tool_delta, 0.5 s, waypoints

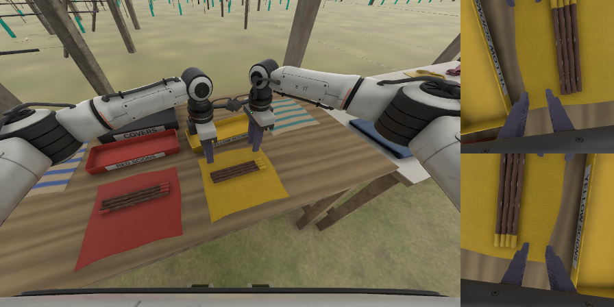R 89 423 417, 0 100 -1, -33 1 94, 33. L -78 424 362, 0 100 0, 33 0 -94, 34. Base. Head 0 49. Camera 465, 0 75 66, 100 0 0

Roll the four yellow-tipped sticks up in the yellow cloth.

R502502504499500500500 L498497503500500500497 B500500500 E500500
